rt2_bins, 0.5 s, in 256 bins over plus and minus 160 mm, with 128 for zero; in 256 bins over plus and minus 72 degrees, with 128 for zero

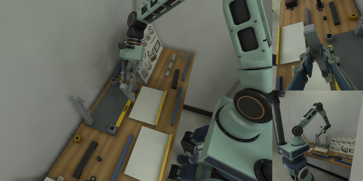R 483 43 1041, -16 66 -73, 98 20 -3, 21. Base. Camera 216 395 1564, 33 -53 -79, -87 -50 -3

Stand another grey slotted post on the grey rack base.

0 140 207 133 158 132 127 255 128 128 128
